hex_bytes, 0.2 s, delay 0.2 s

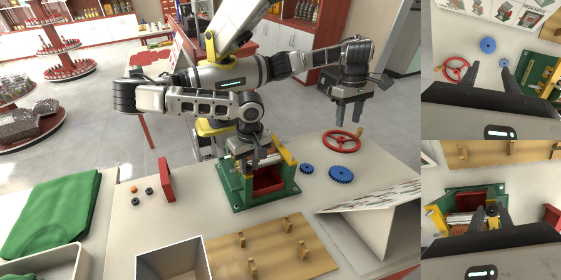R 65 465 423, 0 100 -1, -92 -1 -38, 31. L 408 428 564, 5 98 -20, -97 0 -25, 50. Base. Camera 661, -7 63 77, 99 11 0

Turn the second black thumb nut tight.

8428487FA800800800BC98008008008008008008B8800800800
